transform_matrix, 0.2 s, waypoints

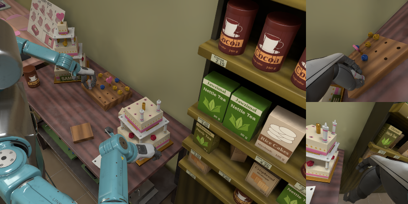R 490 -211 192, 3 26 -96, 98 -17 -1, 78, tips 15 0 124, 21 93 125, 4 93 125. L 475 432 65, 0 0 -100, -96 -27 0, 13, tips 15 -32 124, 24 -61 125, 7 -59 125. Base. Camera 247 -720 1007, 35 64 -68, 89 -46 3
right matrix: 0.169 0.985 0.035 0.490 0.949 -0.172 0.265 -0.211 0.267 -0.012 -0.964 0.192; gripper: 0.078; thumb: 0.015 0.000 0.124; index: 0.021 0.093 0.125; middle: 0.004 0.093 0.125
left matrix: 0.269 -0.963 -0.002 0.475 -0.963 -0.269 -0.003 0.432 0.003 0.002 -1.000 0.065; gripper: 0.013; thumb: 0.015 -0.032 0.124; index: 0.024 -0.061 0.125; middle: 0.007 -0.059 0.125
base: 0.000 0.000 0.000

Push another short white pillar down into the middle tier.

right middle: 0.004 0.092 0.125
left gripper: 0.006; thumb: 0.015 -0.036 0.124; index: 0.024 -0.056 0.125; middle: 0.007 -0.054 0.125
